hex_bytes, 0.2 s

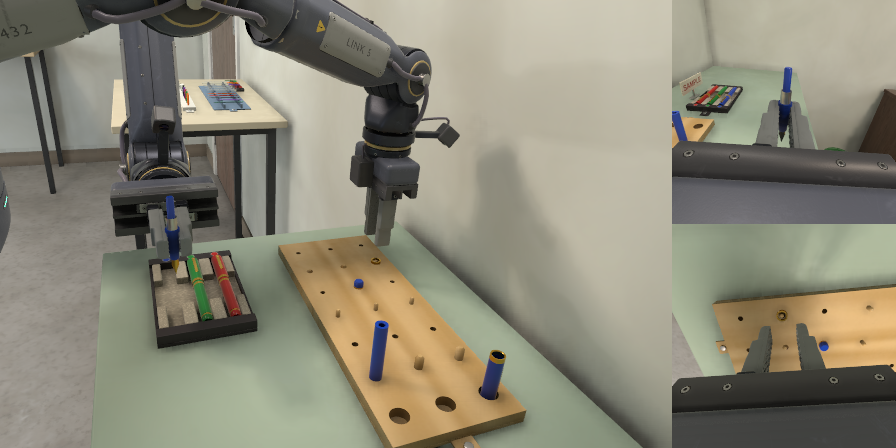R 80 321 659, -1 100 0, 35 0 -94, 26. L -144 238 438, 36 0 -93, -93 1 -36, 10. Base. Camera 374, 3 43 90, 100 -6 0

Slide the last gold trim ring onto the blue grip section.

8287E9932800800800C28800800800800800800FFA800800800
